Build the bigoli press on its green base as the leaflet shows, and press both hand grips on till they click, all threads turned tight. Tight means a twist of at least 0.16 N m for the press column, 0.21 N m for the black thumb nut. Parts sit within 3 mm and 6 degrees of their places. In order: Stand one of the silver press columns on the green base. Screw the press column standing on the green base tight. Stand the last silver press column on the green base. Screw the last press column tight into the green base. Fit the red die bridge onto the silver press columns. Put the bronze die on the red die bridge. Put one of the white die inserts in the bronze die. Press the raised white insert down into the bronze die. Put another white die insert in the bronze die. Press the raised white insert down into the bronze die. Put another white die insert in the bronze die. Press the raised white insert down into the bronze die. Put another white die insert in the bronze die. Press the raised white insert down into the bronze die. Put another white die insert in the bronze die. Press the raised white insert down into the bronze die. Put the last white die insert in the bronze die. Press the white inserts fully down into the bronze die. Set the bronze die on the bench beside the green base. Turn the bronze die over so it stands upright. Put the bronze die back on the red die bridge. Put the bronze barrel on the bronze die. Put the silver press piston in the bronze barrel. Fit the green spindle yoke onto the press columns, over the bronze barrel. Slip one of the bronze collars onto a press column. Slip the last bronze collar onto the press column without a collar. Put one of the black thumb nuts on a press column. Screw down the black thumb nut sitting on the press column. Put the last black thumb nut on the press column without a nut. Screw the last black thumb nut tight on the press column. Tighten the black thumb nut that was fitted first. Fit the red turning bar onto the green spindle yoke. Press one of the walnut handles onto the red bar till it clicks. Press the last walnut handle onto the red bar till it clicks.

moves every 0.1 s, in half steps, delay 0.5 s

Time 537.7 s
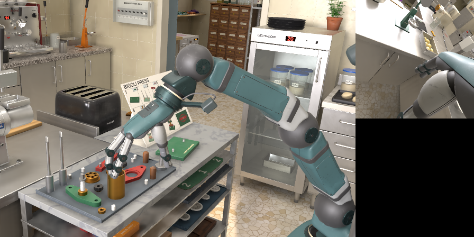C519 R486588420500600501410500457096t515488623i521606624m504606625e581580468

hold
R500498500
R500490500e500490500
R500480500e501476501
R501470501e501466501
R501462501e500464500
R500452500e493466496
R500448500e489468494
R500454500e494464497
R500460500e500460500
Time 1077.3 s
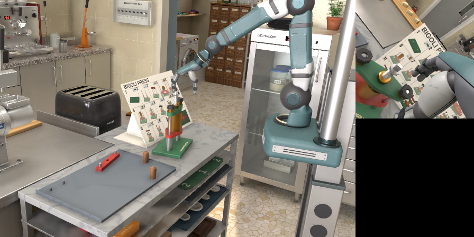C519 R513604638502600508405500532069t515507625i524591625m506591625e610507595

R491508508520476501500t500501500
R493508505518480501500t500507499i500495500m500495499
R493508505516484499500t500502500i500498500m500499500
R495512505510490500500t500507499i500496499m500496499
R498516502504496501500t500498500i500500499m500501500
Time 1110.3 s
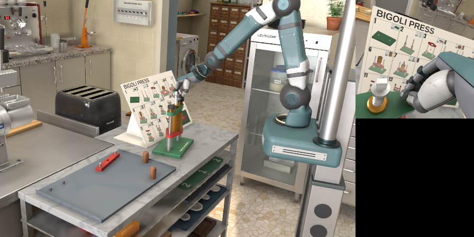C519 R507616643472594480441499581004t525538622i523551623m507563626e600509601

Rt495516493i498488495m494481491
Rt494516493m495482491
Rm495482491
R511502496t494516493i497485494m496480491
Rt495515492m501480490
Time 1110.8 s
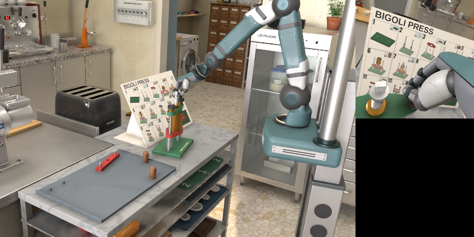C519 R506615644471594480441499581000t524545619i522549624m510557626e600509602

hold
Rt495514492i491486494
Rt493505496i493493497m500489493
Rt491487501i497507500m500505497
Rt490473504i501520502m500516499
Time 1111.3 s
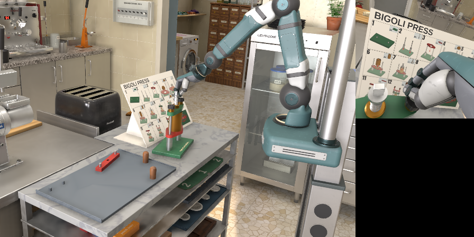C519 R506615645470593480441498581000t524546620i526552626m503556627e599509602

Rt489470504i501522501m499517499
Rt487466506i499515500
Rt485469504m500505500
R502506502t489482502i499501499m500501501
R500500500502496498500t500501501i500500499
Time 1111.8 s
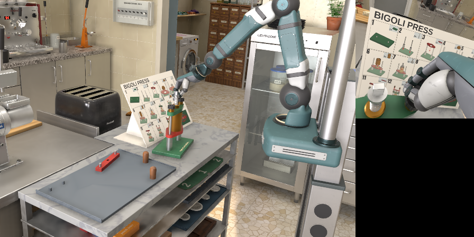C519 R506615645471594480441499581000t525546618i525556626m507559625e599509602

R502500498512478486500t504509500i500499499m500499500
R502500498522460474500t504510500
R497502496527450471500t502506500
R495500495532446474500t501503500
R495498493533444480500t501502500i500499499
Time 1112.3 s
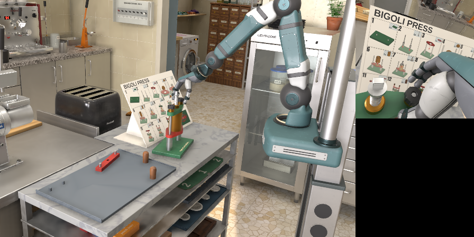C519 R508616644472594480441500581050t510509624i524575627m507574625e600509601

R497498492534444484500
R499500492536446488500
R499502492537446490500
R501502492539448493500
R503502491540452497500
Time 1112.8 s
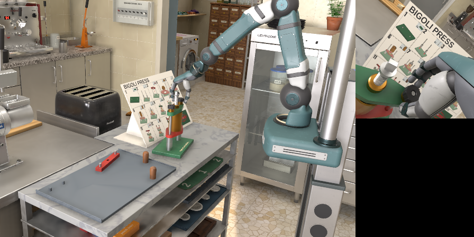C519 R509616644498600497414500550039t514519624i524574626m507573625e598509602

R503502493526470500500
hold
R498500500
hold
R500496500
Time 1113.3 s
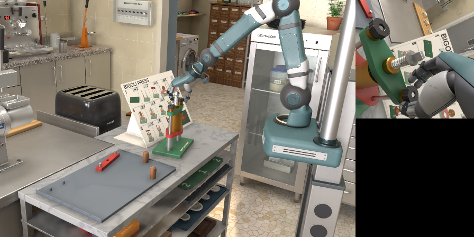C519 R508616643500594534400500502037t515520624i524573625m507573625e598509601

R500482500
R499462496500498500500
R497438484502494500500
R493422471504490501500
R485436446506482501500
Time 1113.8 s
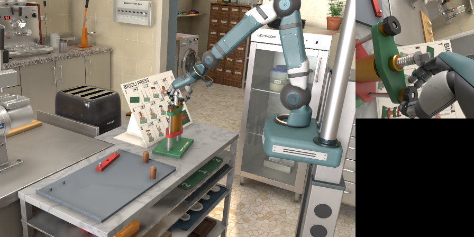C519 R508616643497591540400500493037t515520624i524573625m507573625e599509600

R476460421506474501500
R472486407508468501500
R474510405509468503500
R478534421507474503500
R484550442504482501500
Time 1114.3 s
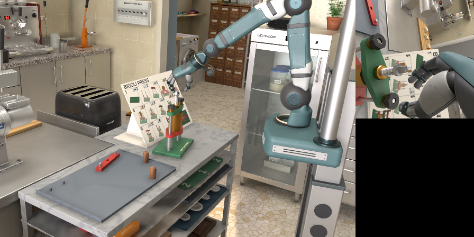C519 R507601639494590542401500487037t515520624i524573625m507573625e607507596

R490552467502490502500
R496540487500496502500
R501520494
R501506496
hold
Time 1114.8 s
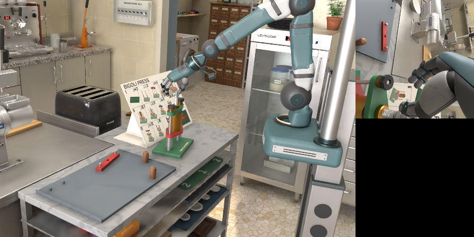C519 R501603617482587546407500462037t515520624i524573625m507573625e609507593

hold
R500514500
R500526500
R500530500
R502526500
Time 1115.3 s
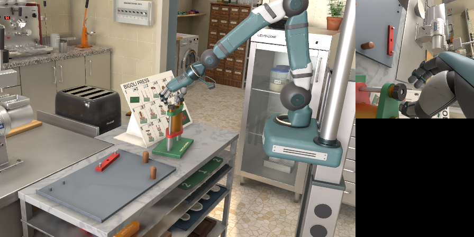C519 R500610614479587546409500459037t515520624i524573625m507573625e604507594

R502514500
hold
hold
hold
Rt500504500i500496500m500495500
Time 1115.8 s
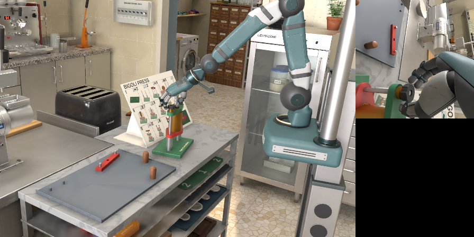C519 R500615614480587546409500459037t515520624i524573625m507573625e601508594

hold
Rm500495500
Rt500503500i500496500m500495500
Rm500495500
Rt500503501i500496501m500499500
R500502502t500503500i500496500
Rt500499500i500495500m500501499
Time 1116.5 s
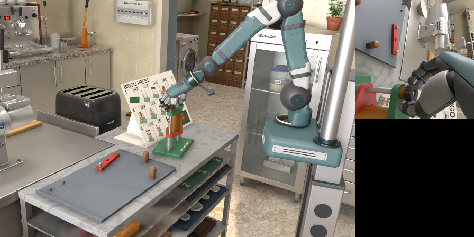C519 R500616614479587546409500459032t515523624i524570625m506569625e599508594

Rt500506499i499497499m500496499
R500500500t501517496i498492498m499490497
Rt502518495i498492497
Rt502520494i499490497m500490496
Rt502520494m500489496
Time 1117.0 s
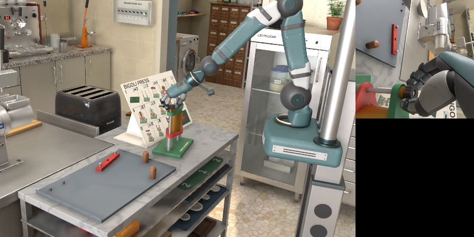C519 R500616614479587546409500459025t515526624i524565626m507567626e599508594

Rt502522493i498490497
R498498500493506497500i498490496m499488495
R498496502483516493500t502523492i498489496
R496496503476524492500
R496496503475528494500t503526491i497487496m500487495
R497496505475530496500t504529489i497486495m500486494
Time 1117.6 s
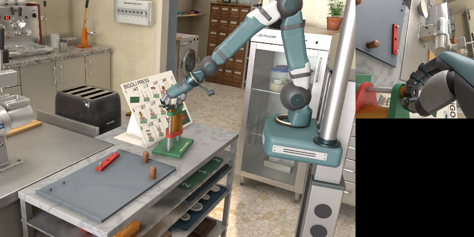C519 R500616614480587546409500459021t515528624i524563625m506565625e599508595

R497496505475530496500
R497496505477530496500t506529489
R497496507477530498500
R499496506478532500500
R499496506478532502500t509529488
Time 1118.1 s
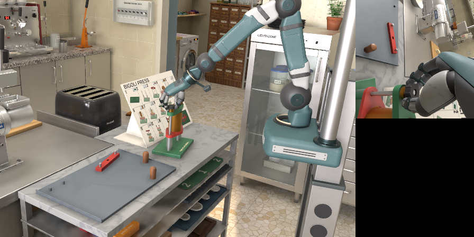C519 R500616614491594534403500475020t514528624i524563625m506564625e598509595

R501496508478534504500
R501498508478534504500
R501498508479532506500
R503498508479532506500t511530489m499487495
R503498506479532508500
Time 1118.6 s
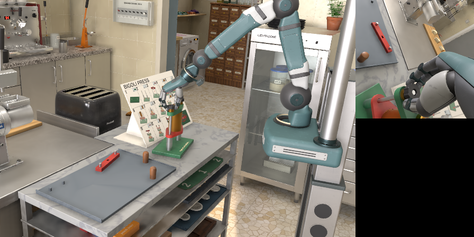C519 R499616614501599514400500503020t511528624i525563625m506564624e596509596

R503500506479532510500
R503500506479532510500
R505500505479532510500
R505500505480532514500
R505500505480530516500
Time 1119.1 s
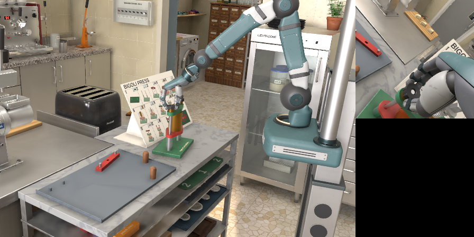C519 R499616615498600493405500532020t511528624i525563625m506564624e597509596

R505500505484524513500t511530488i497485494
R503500504
hold
hold
hold
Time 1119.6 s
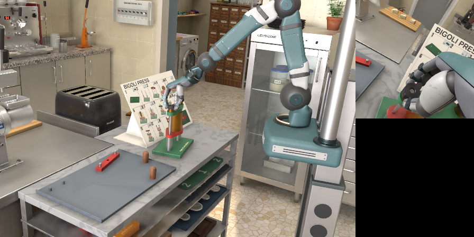C519 R500616615483596477419500558020t512528624i525563625m506564624e598509596

hold
Rt507522493i497487496m500491497
Rt502508498i499496499m500497499
Rt500499500i500501500m500501500
Rt500497500i500503500m500503500
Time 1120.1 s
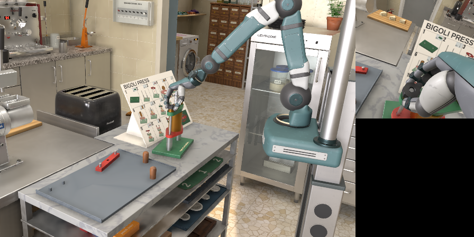C519 R500616615476593472425500566020t514529624i525564625m506564624e599508596

Rt500496500i500505500m500505500
Rt501494500i499508500m500509501
Ri499506500m500506501
Rt500497500m501503500
R500500500502496498500
R497500496516476487500
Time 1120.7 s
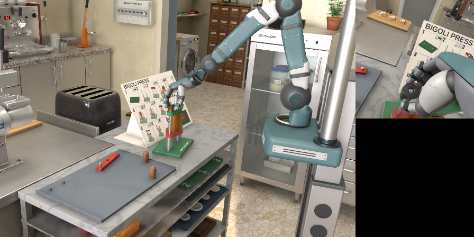C519 R500616615475593472425500566026t515525624i525566626m506566625e599508596

R493498495533454478500
R493498495541442477500
R495498493541438481500
R498498490542438487500
R500500490543436493500
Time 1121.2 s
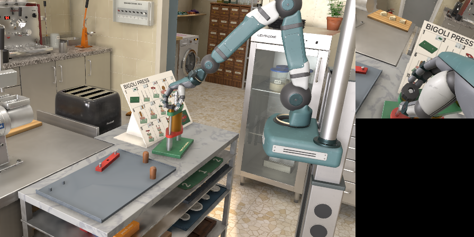C519 R500616615478594474423500564038t515520624i524573626m507572625e599508596

R501502492544438498500
R503502491547438504500
R505502491548440510500
R507502491547448512500
R505502493530468509500
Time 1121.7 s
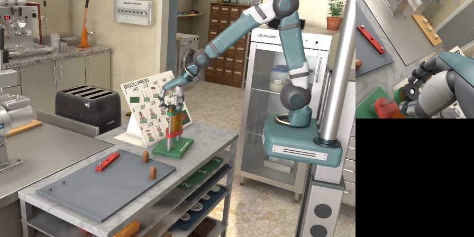C519 R500616615501600507401500513038t515520624i524573626m507572625e597509596

hold
hold
Rt500505501i500494500m500496501
hold
Rt500505500i500494500m500495500
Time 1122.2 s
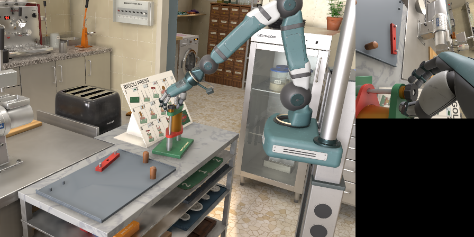C519 R500616614481587545408500461038t515520624i524573626m507572625e599508595

Rt500506500i500494500m500494500
Rt500506500i500494500m500494500
Rt500501500i500496500m500497500
Rt501511497i499494498m499495498
Rt502523492i498489496m499490495
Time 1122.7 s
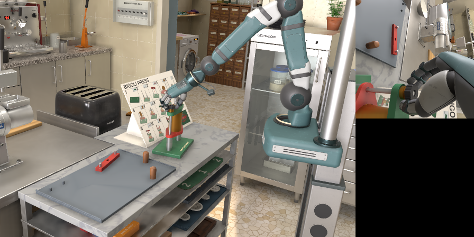C519 R500616614480587546409500459030t515524625i524568626m507569626e599508594

Rt503532487i497485494m499486493
Rt503530488
R498498500498502500500t503530488i497484494m500484493
R496496501489510496500i497485495
R494496503481522493500
R495496505474528492500
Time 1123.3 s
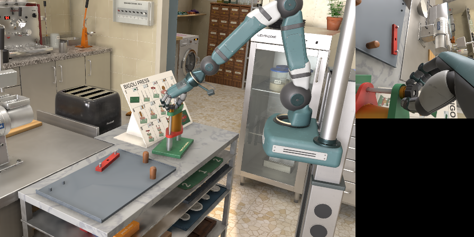C519 R500616614480587546409500459021t515528624i524563625m506565625e599508594

R495496505475530494500
R495496505475530496500
R497496505475530496500t506531488m498485494
R497496507475532498500
R497496507478532500500
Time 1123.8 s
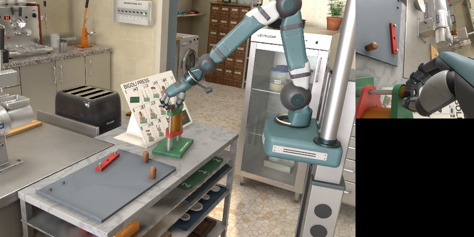C519 R500616614488592538405500469020t514529624i524563625m507565625e598509595

R497496509478532502500
R497496509478534502500t510531487
R499496508476534504500
R499498508477534506500
R499498508479534506500
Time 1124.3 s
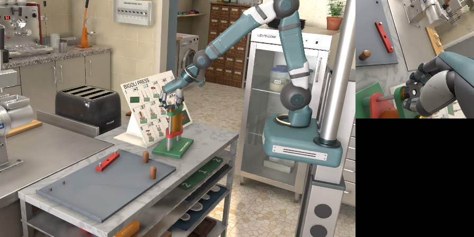C519 R500616614500598518400500497020t511528624i524563625m506564625e596509596

R501498508479534506500t511532488i497484494
R501500508479534508500
R503500508479534510500
R503500508480532512500t512532487m500486495
R503500508480532514500
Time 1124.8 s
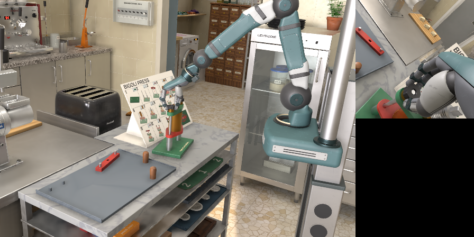C519 R499616614499600497404500526020t511528624i524563625m505564624e596509596

R505502507478532514500
R505502505480528514500t513532487
R503500506488518510500
hold
Ri496482493
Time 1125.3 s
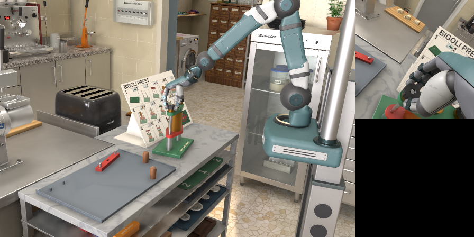C519 R500616615487597480415500553020t511528624i525562625m506564624e598509597

hold
Rt506524492i497486495m500491496
Rt502508498i499495499m500497499
Rt500499500i501501500m500501500
Rt500497500i500503500m500503500
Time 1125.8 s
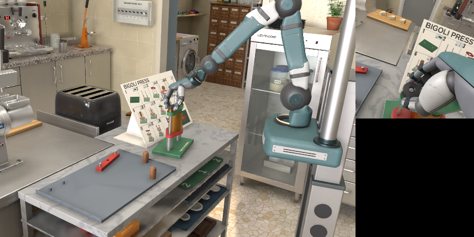C519 R500616615475593472425500566020t515528624i525564626m506563625e599509597

Rt500496500i500505500m500505500
Rt501493500i499509500m500510500
Ri500507499m501507500
Rt500497500i500503499
Rt500501500
hold
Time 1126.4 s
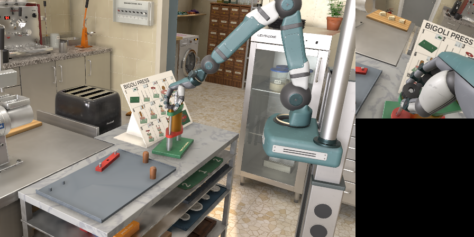C519 R500616615475593472425500567025t515525624i525566626m505565625e599508597

R500500500504496497500
R497498496518476487500
R493498495533454478500
R493498493539442477500
R495500493541438481500
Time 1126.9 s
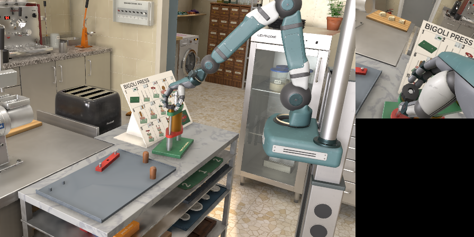C519 R500616616475593472425500567038t515520624i524573625m506573625e599508597

R497500492542436487500
R498500490543438493500
R500500490544438498500
R504500489547438504500
R507502491548442510500
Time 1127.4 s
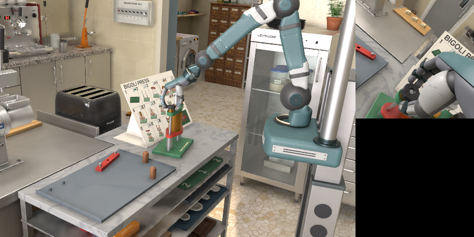C519 R499616615496600491407500536037t516521624i524573625m506573625e597509597

R507504493547448512500
R503502495530468509500
hold
Ri499500500
hold
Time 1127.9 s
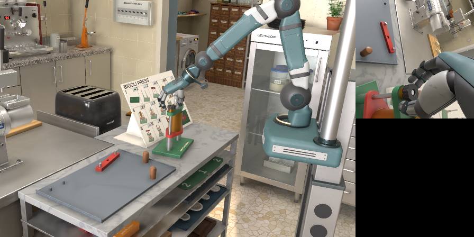C519 R499616615492594532403499478037t516521624i524573625m506573625e597509595

Rt500505500i500496500m500496500
hold
Rt499505500i500496500m500496500
Rt499504500i500496500m500496500
Rt500499500i500496500m500496500
Rt500499500i500496500m500496500
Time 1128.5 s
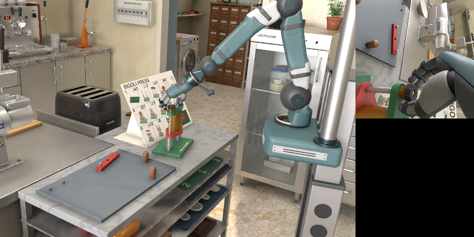C519 R500616614479587546409500459037t516521624i524573625m506573625e599508595

Ri500501500m500496500
Ri500501500m500495500
Rt500506499i499498500m500498500
Rt501517496i499491498m500494497
Rt501518495i499491498m500493496
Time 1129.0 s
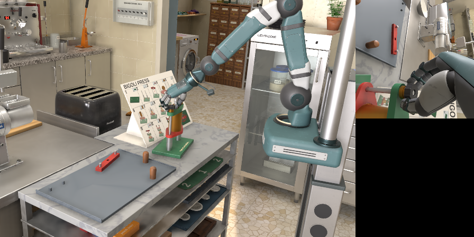C519 R500616614480587546409500459026t515526625i524567625m506567625e599508595

Rt501515496
R500500500498502498500t502517495i499492498m499492497
R498498500489510496500t502520494i498490497m499490496
R498498502481520493500
R496498503476526492500t503522493i498490497
R497496505474530492500t504524491i498488496m500488495
R497496505475530494500t506528490i498487496m500487495
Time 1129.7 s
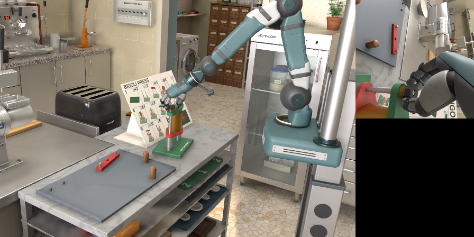C519 R500616615480587546409500459022t515527624i524565625m507564625e599508595

R499498504475530496500t507529489i498487495
R499496506477532498500m499487495
R499498506478532500500t510530489i498488496
R501498506478532502500
R501496506478532502500t513530489
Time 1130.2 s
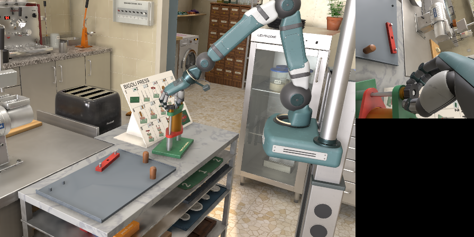C519 R499616614493594532403500477021t512527624i524564625m506564624e597509595

R501498506478532502500
R501498506478532504500
R501498506479532506500t517529489i497488496
R503498506479534508500
R503498506479534508500t519529489m499486494
